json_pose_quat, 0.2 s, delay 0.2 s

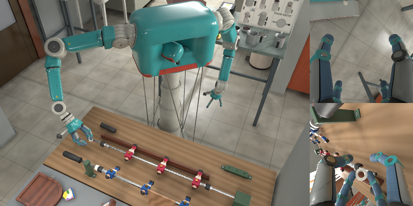R 299 -551 907, 53 45 -71, -85 31 -44, 40, tips 0 -30 123, 31 0 123, 0 23 125, -23 0 124. L -69 358 588, -33 0 -94, -75 -61 27, 126, tips 0 73 123, 73 0 123, 0 -73 123, -73 0 123. Base. Camera 1241 -458 2032, -68 19 -70, 29 96 -1
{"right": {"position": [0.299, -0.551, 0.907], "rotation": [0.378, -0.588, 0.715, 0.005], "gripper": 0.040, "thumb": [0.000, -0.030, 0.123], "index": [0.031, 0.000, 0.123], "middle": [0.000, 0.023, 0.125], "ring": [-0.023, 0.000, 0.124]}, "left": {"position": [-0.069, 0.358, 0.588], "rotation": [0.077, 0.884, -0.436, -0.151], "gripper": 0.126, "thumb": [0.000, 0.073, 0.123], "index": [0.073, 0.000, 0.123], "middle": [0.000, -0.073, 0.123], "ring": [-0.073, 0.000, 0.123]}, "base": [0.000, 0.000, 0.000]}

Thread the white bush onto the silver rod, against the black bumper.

{"right": {"position": [0.267, -0.558, 0.908], "rotation": [0.343, -0.342, 0.864, 0.138], "gripper": 0.025, "middle": [0.000, 0.010, 0.120], "ring": [-0.011, 0.000, 0.120]}, "left": {"position": [-0.070, 0.358, 0.587]}}
